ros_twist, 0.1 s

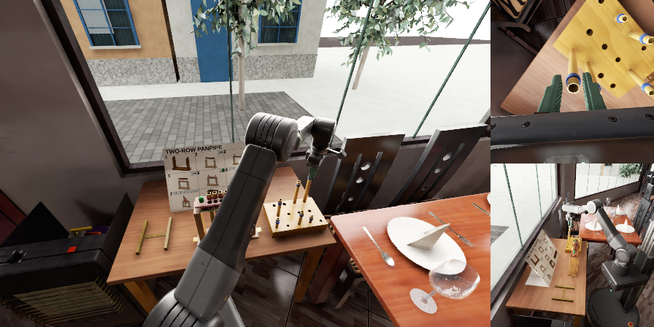R 331 -645 218, 0 0 -100, -42 91 0, 27. Base. Camera -94 -48 766, 70 -41 -59, -51 -86 0

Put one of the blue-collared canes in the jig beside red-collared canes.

twist: {linear: {x: 0.000, y: 0.000, z: 0.000}, angular: {x: 0.00, y: 0.00, z: 0.00}}
gripper: {position: 0.027}
cmd_vel: {linear: {x: 0.000, y: 0.000}, angular: {z: 0.00}}
